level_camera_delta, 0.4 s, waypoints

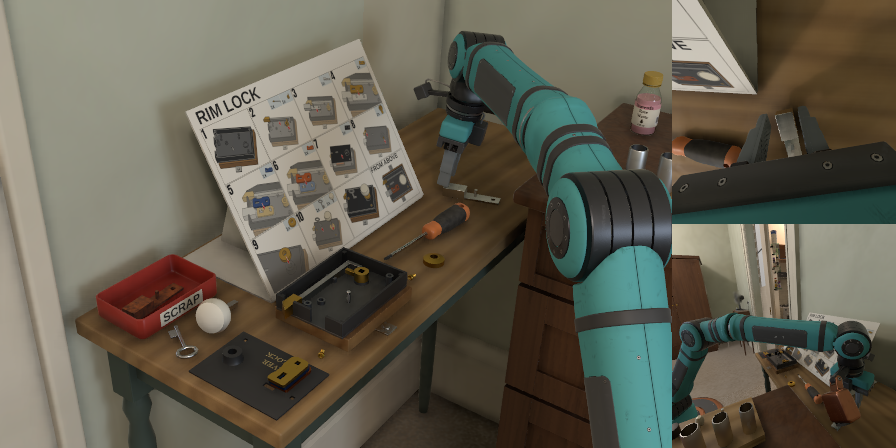R 206 685 1376, -15 99 6, 36 0 93, 35. Base. Camera 725, 0 50 87, 100 -1 0

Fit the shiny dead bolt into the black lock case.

R499520499500498500500 B500500500
